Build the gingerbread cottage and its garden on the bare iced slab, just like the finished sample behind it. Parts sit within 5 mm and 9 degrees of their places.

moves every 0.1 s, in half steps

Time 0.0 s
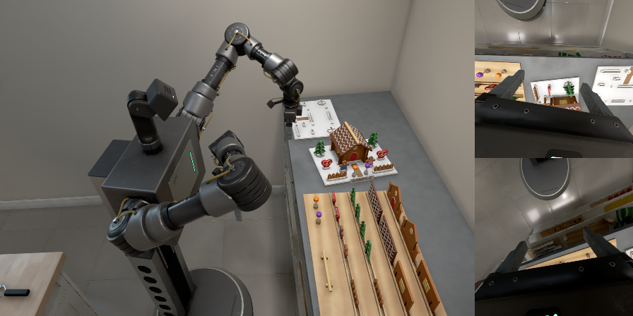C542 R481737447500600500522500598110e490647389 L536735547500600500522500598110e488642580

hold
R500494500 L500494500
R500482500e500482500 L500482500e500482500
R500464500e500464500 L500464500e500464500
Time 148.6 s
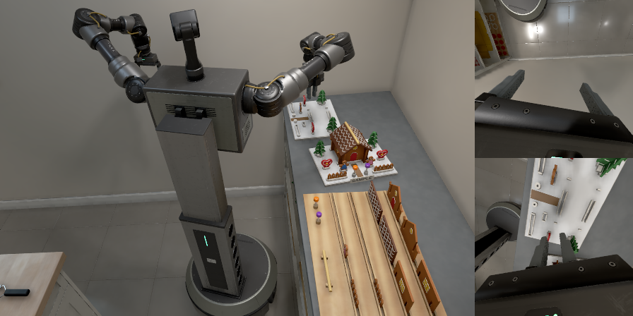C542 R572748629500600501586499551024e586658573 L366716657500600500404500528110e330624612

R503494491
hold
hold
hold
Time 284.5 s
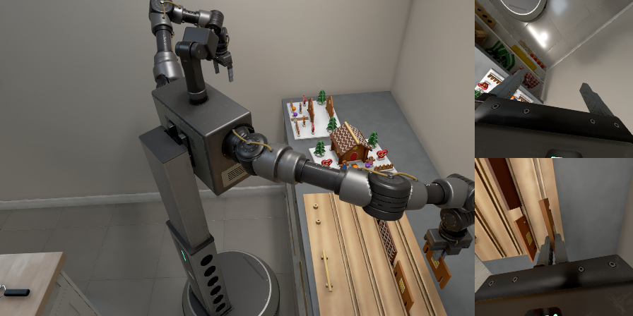C542 R635757401501600500600499502006e577669395 L460716643500600500438500579110e404623628

R500496507 L495502503 B500500562
B500500569
R499498503 L496500500 B500500574
R500500500500498500500 B500500577
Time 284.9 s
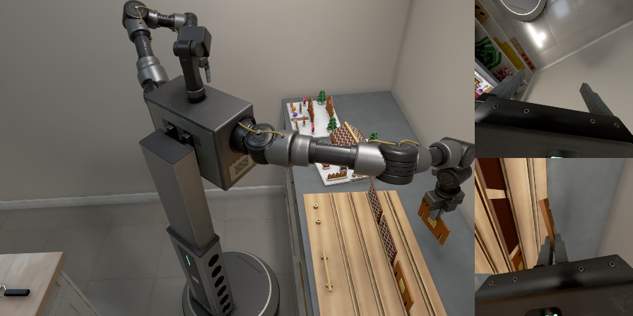C542 R648757442501600500598499522006e592669424 L428717644500600500424500565110e376623617

B500500575
B500500572
B500500566
B500500559
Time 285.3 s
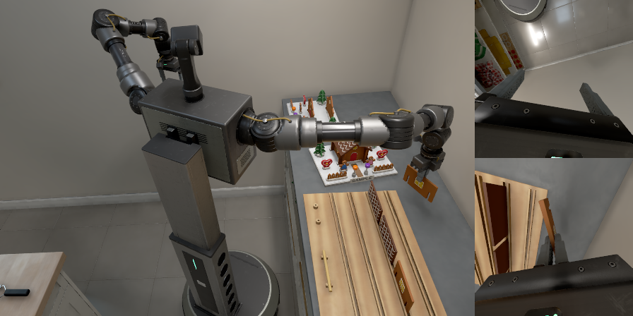C542 R653757487501600500590499543006e602669457 L394717637500600500412500547110e349623600

R501498497 L502500499 B500500547
B500500534
R501500494 B500500520
R501502494 L504498500 B502500507
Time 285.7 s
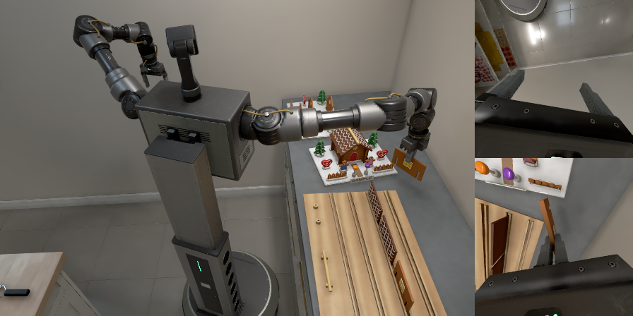C542 R651756509501600500585499553006e604669475 L378717631500600500407500537110e338624589

R501502494502502499500 B511500501
B526500499
B541500499
R504504514 B551500499
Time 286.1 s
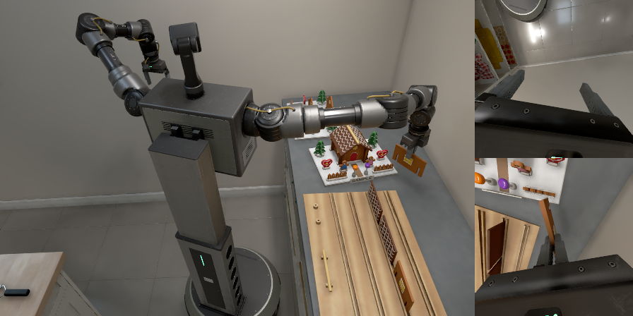C542 R655756516502600501585498552006e608669482 L382716638500600501407500537110e342623598

B555500500
R502502506498500501500 L503504508 B553500500
B545500500
B533500500
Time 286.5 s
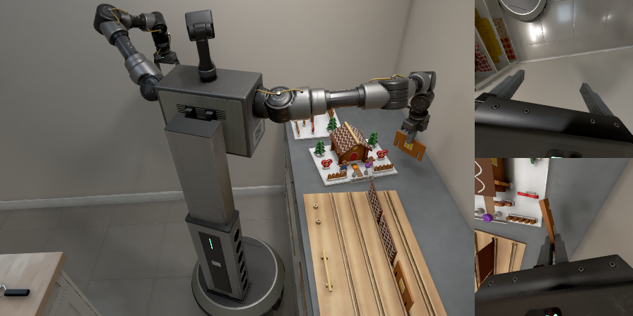C542 R664757540501600500585499552006e616669503 L391717662500600500407500537110e350623619

B516500500
B504500508
B499500525
R496494498 L493498493 B499500543
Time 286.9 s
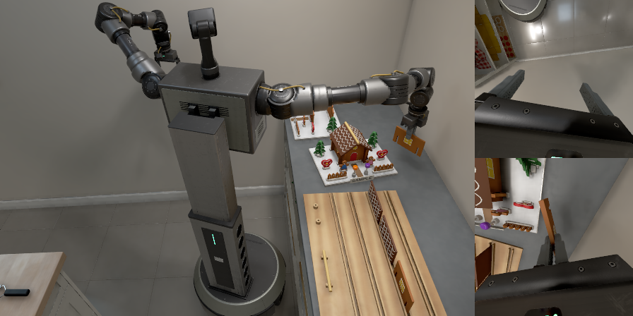C542 R665757548501600500584499554006e618669512 L388716662500600500406500535110e349623619

R495496508 B500500553
B500500551
B500500540
L502498499 B500500521
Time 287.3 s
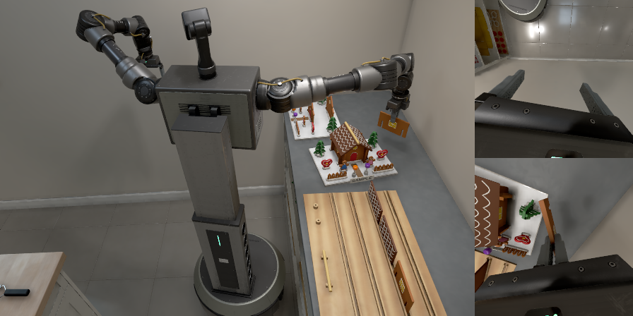C542 R657757579501600500575499566006e617669535 L368717651500600500402500521110e335624603

R505500490500500500500
R507502488 L507494496
hold
hold
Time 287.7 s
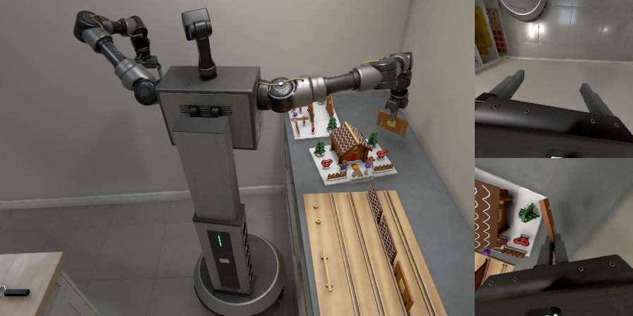C542 R658757578501600500575499567006e617669536 L367716650500600500402500520110e335623602

hold
hold
hold
hold
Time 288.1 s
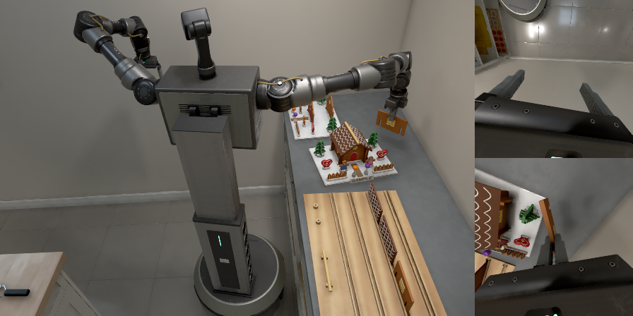C542 R657757579501600500575499567006e617669536 L367717650500600500402500520110e335623602

hold
hold
R487496513500506500500
R472490527500514500500
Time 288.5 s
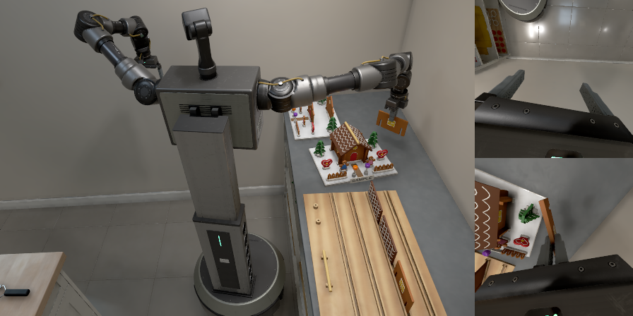C542 R657757579501600500575499566006e617669536 L367717650500600500402500520110e335623602

R455482548500526500500
R443478566500538500500
R433476577500552500500
R426476581500562500500
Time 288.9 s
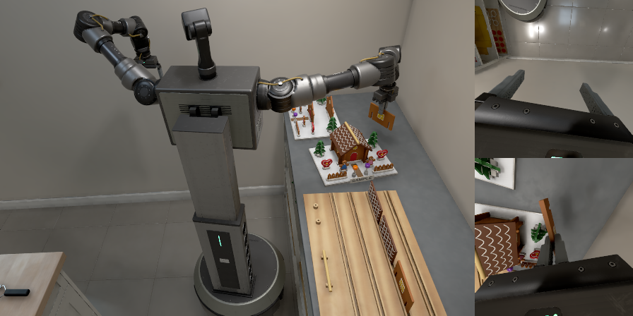C542 R648754589501600500587499550006e616667541 L367717650500600500402500520110e335623602

R428476580500568500500
R430476576501570502500e486484552
R436478570501570502500e483476551
R438478569502568499500e480472554
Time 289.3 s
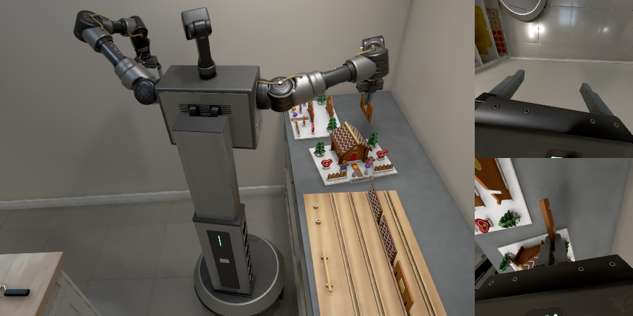C542 R634749605501600500600499505006e614664551 L367717650500600500402500520110e335623602

R440478565500568500500e477474556
R440478565500568500500e477484553
R440478565501570502500e473482558
R440480565501570502500e470482557
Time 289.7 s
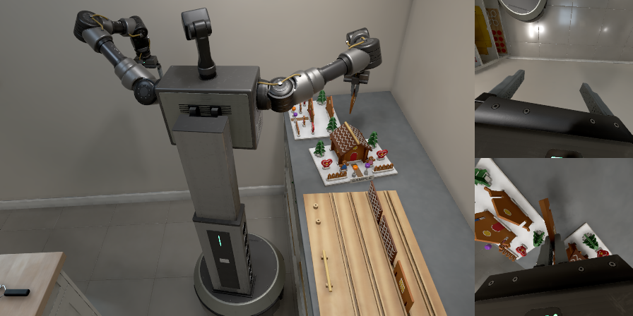C542 R620744620501600500589499454006e609660562 L367717650500600500402500520110e335623602

R441478567502570499500e464474562
R438478569502568499500e460478564
R434478571500568500500e454480568
R434478574501570502500e449482569
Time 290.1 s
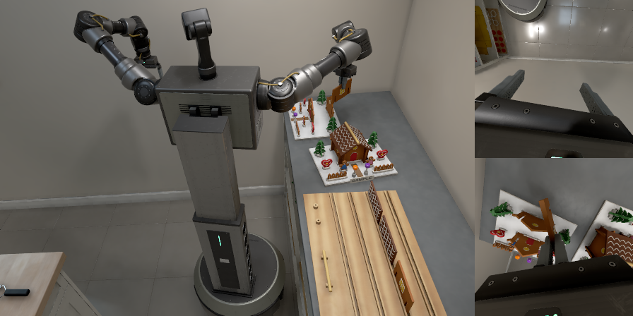C542 R610741632501600500563499422006e601656575 L367717650500600500402500520110e335623602

R430476579500568500500e440482572
R427478583502566499500e434486574
R427494578500560500500e430504576
R436518567500550500500e436520567
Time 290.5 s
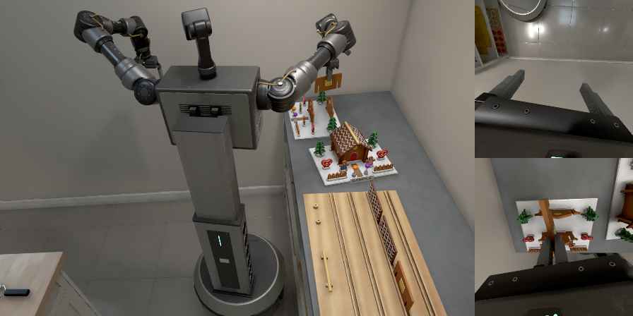C542 R594737649501600500516500401006e588654590 L367717650500600500402500520110e335623602

R455544548500530500500
R475562531
R490562514
R498548504503500501500
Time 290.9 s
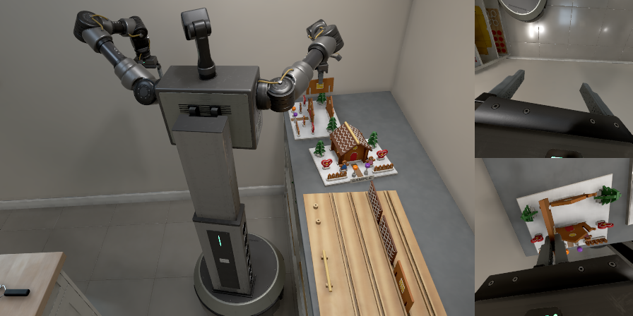C542 R587747657501600499503499400006e581661598 L367717650500600500402500520110e335623602

R502526499
hold
R497498499500500500500
R497498499
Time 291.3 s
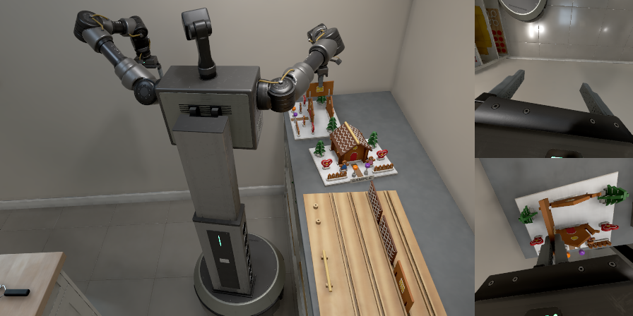C542 R587751657501600500503500400006e581663598 L367717650500600500402500520110e335623602

hold
R500506500
R500514500
R499528498
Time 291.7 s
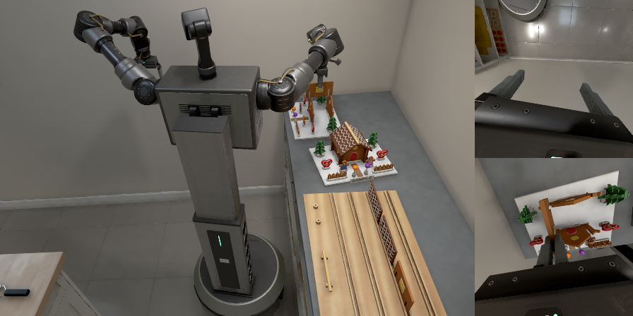C542 R587752657501600500503500400006e581664598 L367717650500600500402500520110e335623602

R499542498
R500546500
R500542500
R502528499
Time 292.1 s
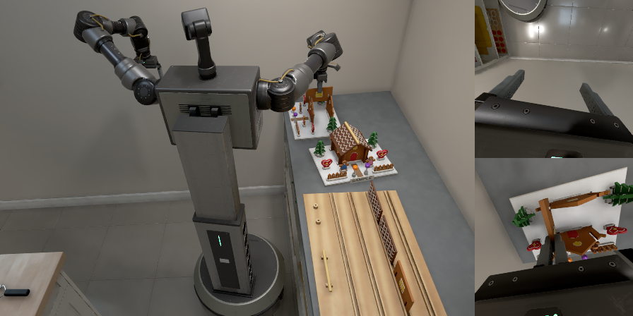C542 R587760657501600500502500400006e581670599 L367717650500600500402500520110e335623602

R500514500
R500502500
hold
hold
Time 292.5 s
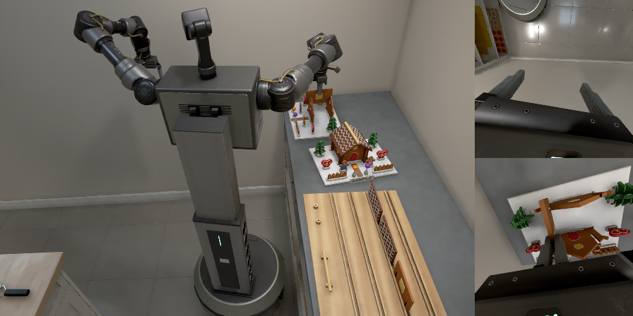C542 R587762656501600500503500400006e581671599 L367717650500600500402500520110e335623602

R500500500
R501504502
R501508502502500499500
R501508502
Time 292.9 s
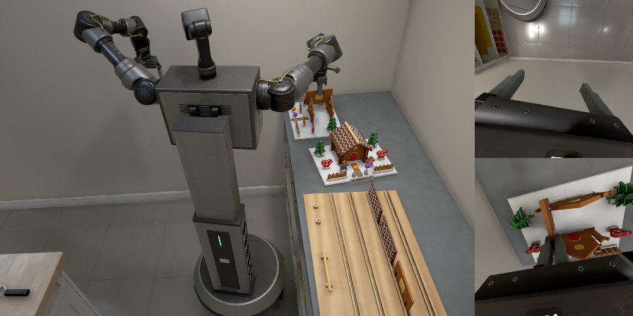C542 R587763657501600500502500400006e580671599 L367717650500600500402500520110e335623602

R500508500
R500508500
R501510497
R501510497
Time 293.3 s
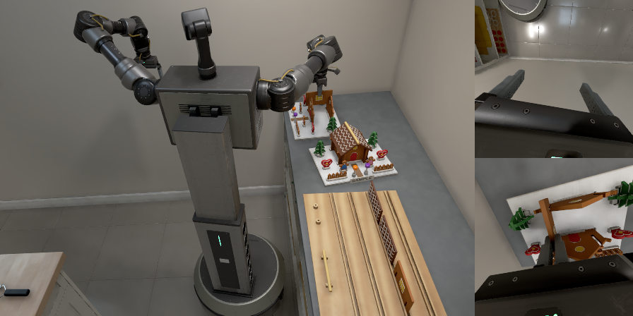C542 R587765656501600501502500400006e581673599 L367717650500600500402500520110e335623602

R501510497
R500508500
R500508500
R500506500
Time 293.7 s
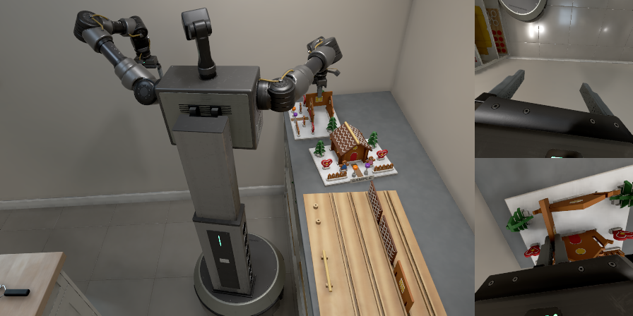C542 R587767656501600501503501400006e581674599 L367717650500600500402500520110e335623602

R500506500
R500506500
R500508500
R500508500
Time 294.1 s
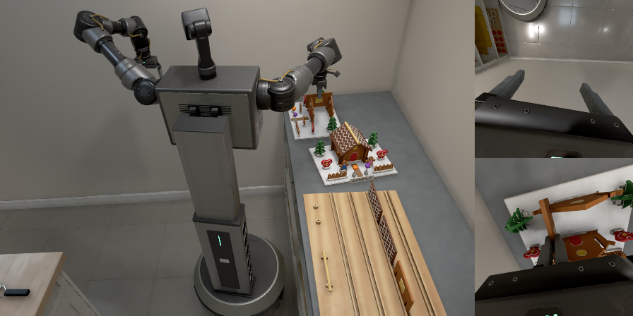C542 R587768657501600501503501400006e580675599 L367717650500600500402500520110e335623602

R500508500
R500508500
R500508500
R500510500
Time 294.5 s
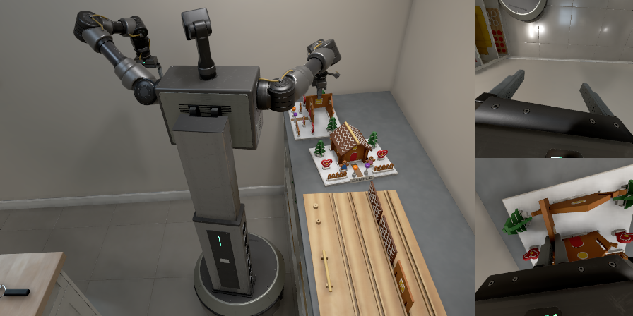C542 R587770657501600501503501400006e580676600 L367717650500600500402500520110e335623602

R500510500
R500510500
R500510500
R499510498
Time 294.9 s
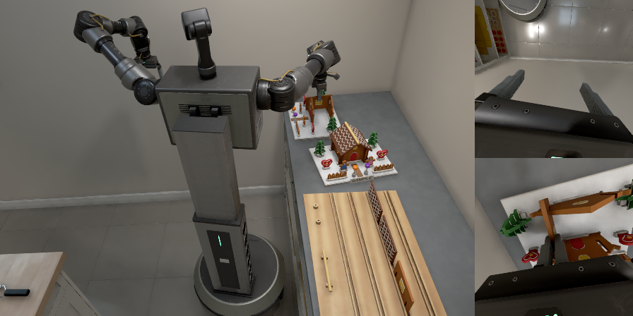C542 R587772657501600501503501400006e579678600 L367717650500600500402500520110e335623602

R499510498
R500510500
R500512500
R500510500
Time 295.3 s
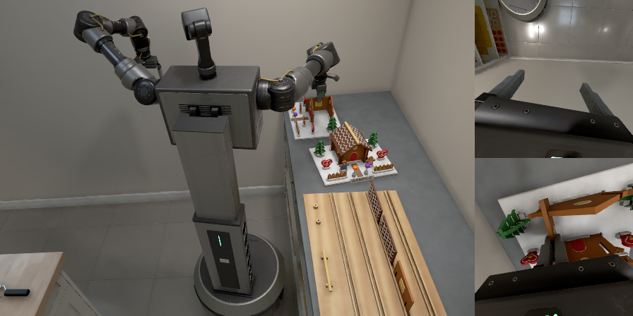C542 R587774657501600501503501400006e579679600 L367717650500600500402500520110e335623602

R500510500
R500510500
R500512500
R500510500
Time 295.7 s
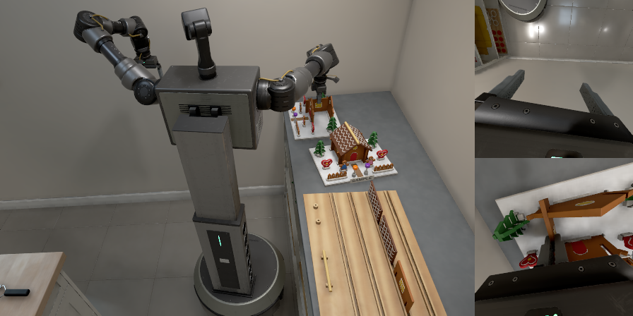C542 R587777657501600501502501400006e578681600 L367717650500600500402500520110e335623602

R500510500
hold
R500500500
hold
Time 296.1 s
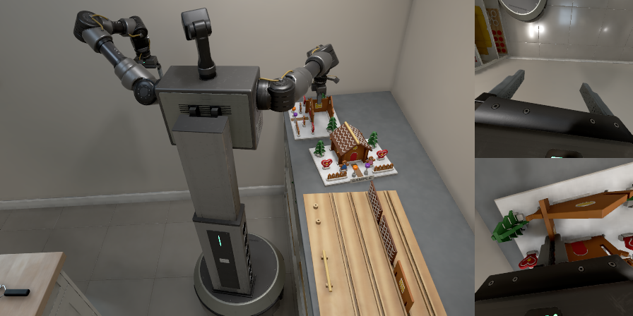C542 R587777656501600501502501400006e578682601 L367717650500600500402500520110e335623602

hold
hold
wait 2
R500500500500500500518
hold
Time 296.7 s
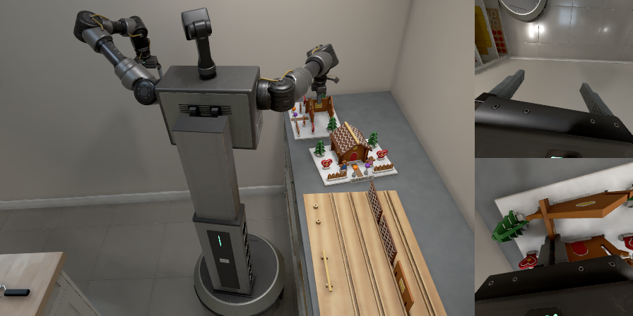C542 R587777657501600500503500400006e578682601 L367717650500600500402500520110e335623602

R500500500499500498500
hold
hold
R500486500
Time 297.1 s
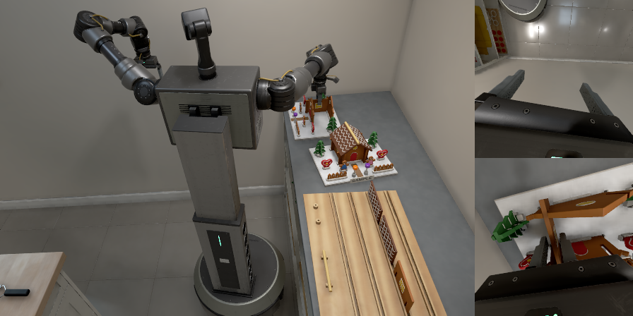C542 R587777657502600500503500400024e577682601 L367717650500600500402500520110e335623602

R499470498
R501442497
R505418492
R513402487
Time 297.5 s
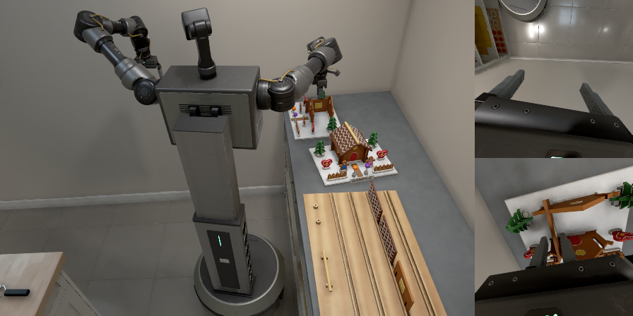C542 R588764656502600500503500400024e581674599 L367717650500600500402500520110e335623602

R521402477
R525420472
R528444473498496501500
R528468473498482501500
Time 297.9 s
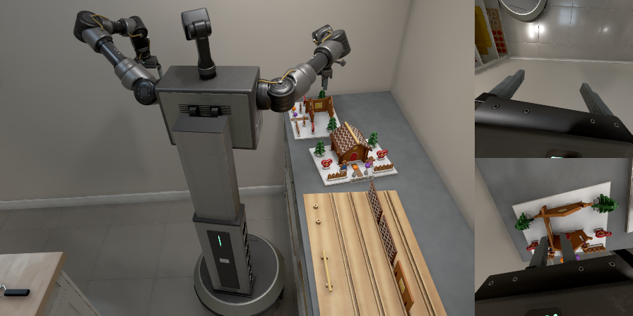C542 R593750651501600500505500400024e587664593 L367717650500600500402500520110e335623602

R528478473498466501500
R530484469500450500500
R532488465500440500500
R535492463500434500500e526476466
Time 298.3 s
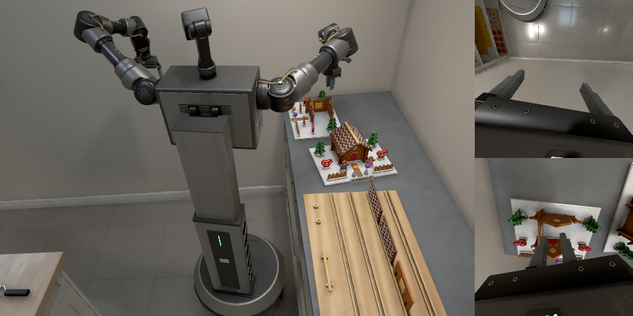C542 R598747646501600501534500406024e593660587 L367717650500600500402500520110e335623602

R535496463498432501500
R535502463498430501500
R535508463500430500500
R537512462500430500500e528504463
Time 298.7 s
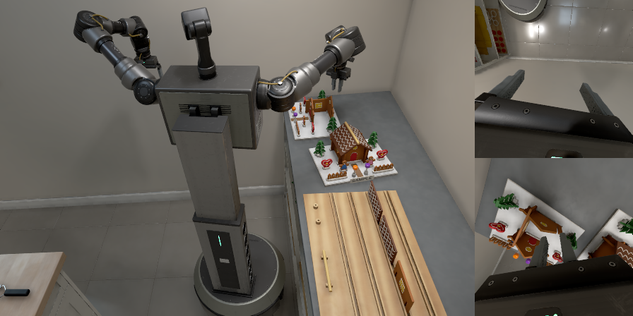C542 R606748637501600501577500436024e597657580 L367717650500600500402500520110e335623602

R537512462500432500500e526510466
R538514459500430500500e526514466
R538516459499430498500e524514468
R538516459499430498500e525516465
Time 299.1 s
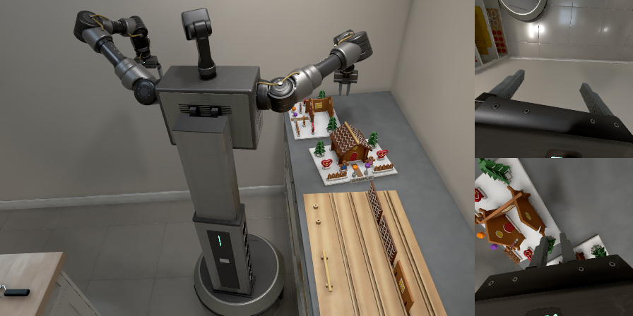C542 R613751629501600500598499479024e603659573 L367717650500600500402500520110e335623602

R539516461500430500500e523516466
R539516461498430501500e522516464
R540518459498432501500e518514469
R541518457500430500500e521518463
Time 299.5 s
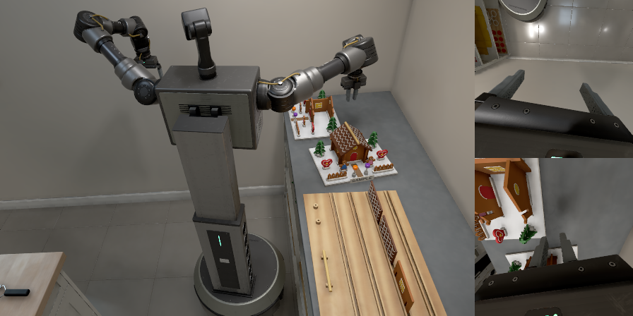C542 R621754621500600500596500526024e607662567 L367717650500600500402500520110e335623602

R543518456500430500500e519516464
R543520453500430500500e518514465
R545520452500432500500e516514466
R550522448500432500500e517516463
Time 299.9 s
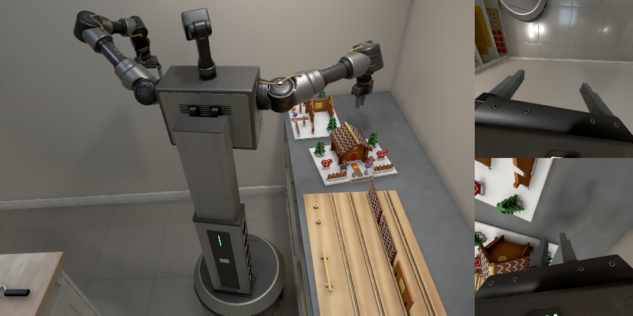C542 R630758612500600500573500568024e611665559 L367717650500600500402500520110e335623602

R552522447499436498500
R547520451499448498500
R537514462500464500500e507516478
R522508476500480500500
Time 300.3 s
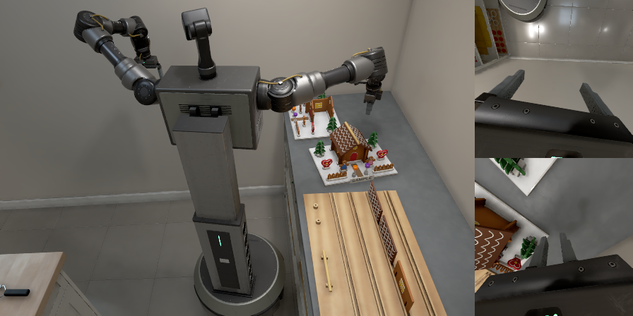C542 R639762603500600500548500588024e613667553 L367717650500600500402500520110e335623602

R510504489
R501502497500498500500
R498500501
hold
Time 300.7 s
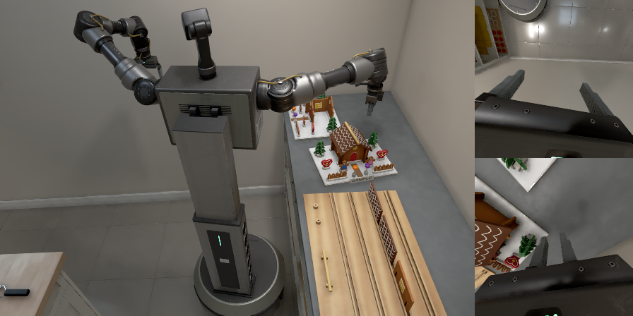C542 R639762603500600500546500589024e614668552 L367717650500600500402500520110e335623602

B500500499
B500500494
B500500486
B500500476
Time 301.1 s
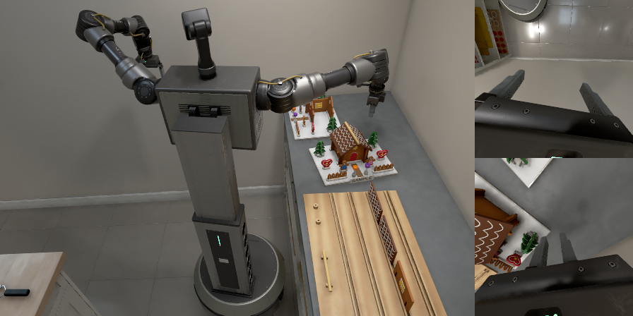C542 R641762598500600500548500587024e614668550 L370717653500600500403500523110e336623604

R502500496 L503498501 B500500467
B500500458
L504498500 B500500451
R501502497 B500500443
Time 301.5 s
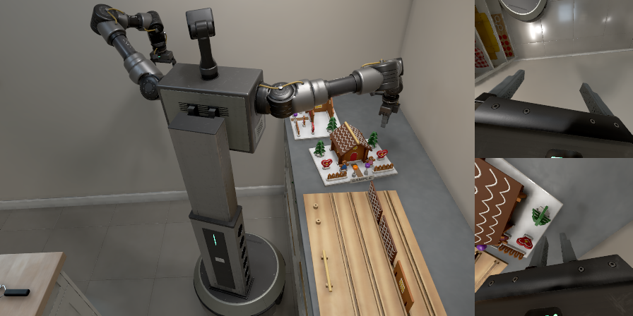C542 R650762573500600500559500580024e617668531 L389717663500600500406500535110e347623617

R501500497 L502500499 B500500437
R501500497 B500500430
L502500499 B500500426
B500500423
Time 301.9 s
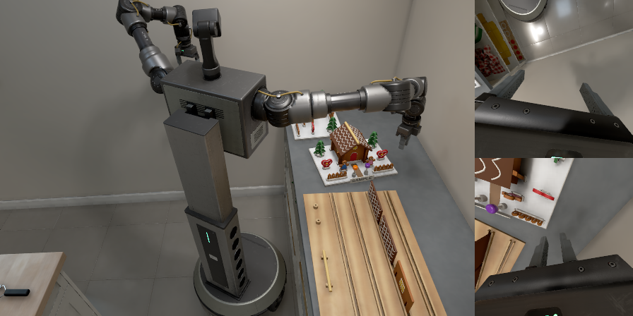C542 R657762531500600500575500566024e616668498 L420717673500600500416500554110e369623637

R501500497 B500500420
B500500417
L500500500 B500500415
B500500417
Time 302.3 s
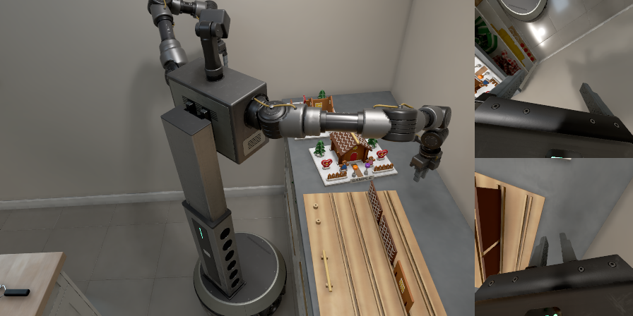C542 R654762482500600500589500546024e606668460 L459717678500600500431500573110e400623655

B500500418
B500500420
B500500423
B500500426
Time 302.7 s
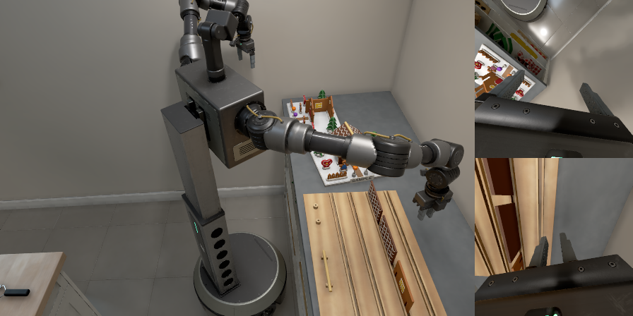C542 R640762436500600500597500524024e587668426 L496717673500600500450500587110e434623664

B500500433
B500500438
R499500503 L497500502 B500500445
L497500502 B500500452
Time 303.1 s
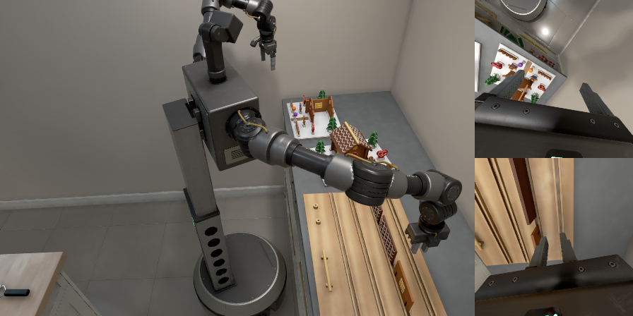C542 R622762405500600500600500507024e568668403 L522717663500600500466500594110e462623666

B500500460
R501498502 B500500468
R501498502 L498500501 B500500478
R502498503 L497500502 B500500487
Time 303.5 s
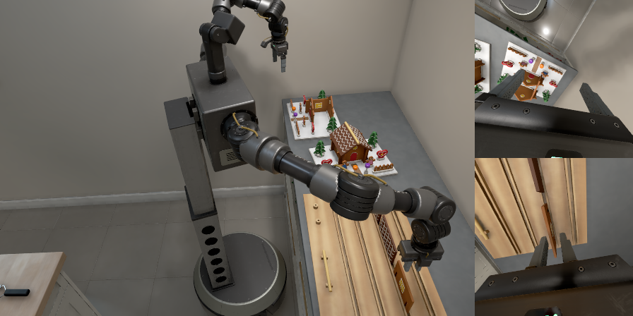C542 R612762392500600500600500498024e556668393 L534717657500600500474500597110e476623665

R500498504
R500498504 L498500504
hold
hold
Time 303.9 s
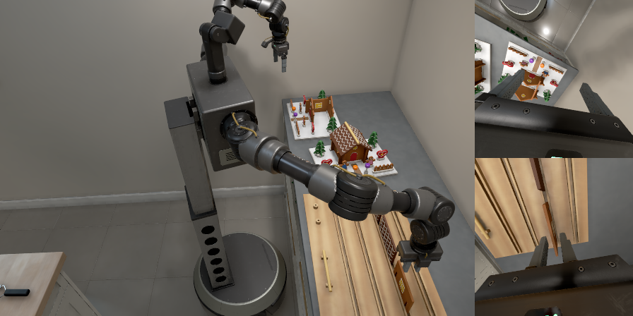C542 R612762392500600500600500498024e555668393 L534717657500600500475500597110e477623665

hold
R496514493
R492526488500502500500
R489532486
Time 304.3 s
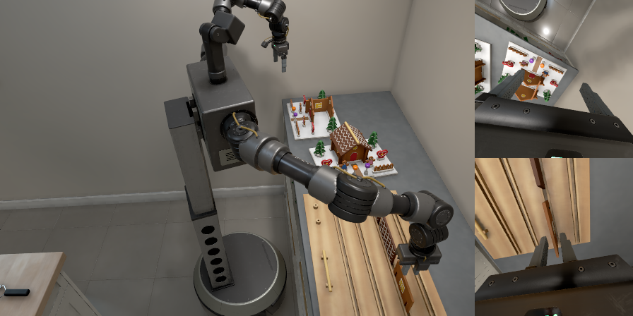C542 R611765390500600500600500497024e555670392 L534717657500600500475500597110e477623665

R490530488
R495520492
hold
hold
hold
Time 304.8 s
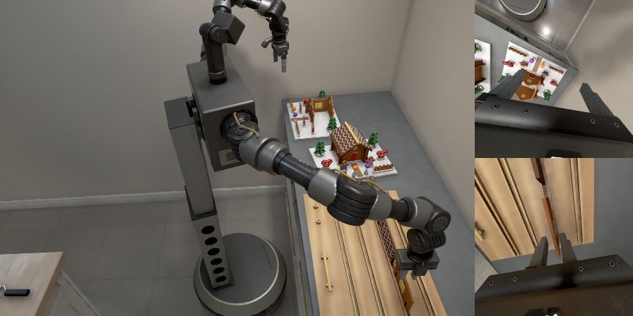C542 R610769389500600500600500497024e555672392 L534717657500600500475500597110e476623665

R498510501500502500500
R498524501499502498500
R498538501
R497544499
